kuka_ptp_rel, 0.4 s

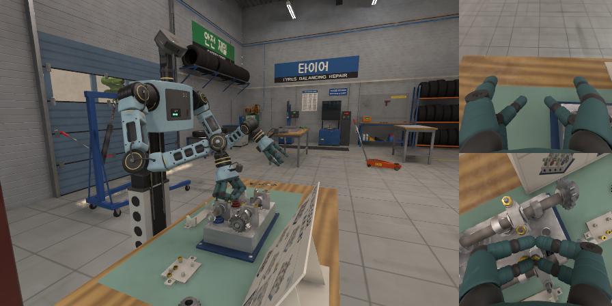R joints 12 19 -23 105 8 -95 139, 492 -222 147, 31 -15 -94, -43 -90 0, 0, tips 19 -7 109, 19 7 108, -19 10 109, -19 -10 109. L joints 23 10 -31 102 -5 -79 123, 592 115 245, 70 3 -71, 2 -100 -2, 112, tips 19 66 131, 19 -66 131, -19 -22 132, -19 23 131. Torso joints 866. Base. Camera 806 -949 463, -40 90 -17, 91 41 -1

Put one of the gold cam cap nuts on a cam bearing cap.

R: PTP_REL {A1 -0.01, A2 0.00, A3 0.07, A4 0.20, A5 -0.01, A6 -0.20, A7 -0.04}
R: GRIP(6.1)
R: SET_thumb({thumb_x 0.0, thumb_y -7.2, thumb_z 0.3})
R: SET_index({index_x 0.0, index_y 7.1, index_z 0.7})
R: SET_middle({middle_x 0.0, middle_y 6.1, middle_z 1.0})
R: SET_ring({ring_x 0.0, ring_y -6.9, ring_z 0.9})
L: PTP_REL {A1 -0.03, A2 0.03, A3 0.02, A4 0.05, A5 0.02, A6 0.00, A7 -0.01}
